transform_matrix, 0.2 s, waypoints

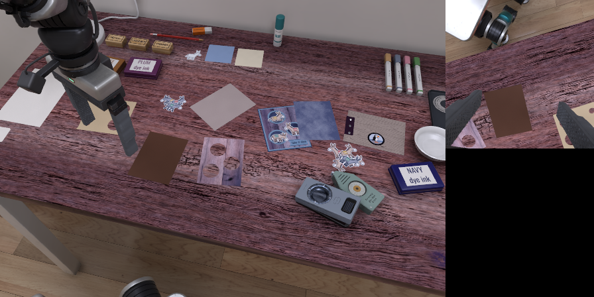R 276 405 158, -1 -1 -100, -35 94 0, 115. Camera 241 -93 690, 30 52 -80, 85 -52 -2
matrix: -0.938 -0.347 -0.007 0.276 -0.347 0.938 -0.007 0.405 0.009 -0.004 -1.000 0.158; gripper: 0.115

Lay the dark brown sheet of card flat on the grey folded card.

matrix: -0.819 -0.574 -0.005 0.339 -0.574 0.819 0.001 0.413 0.004 0.003 -1.000 0.118
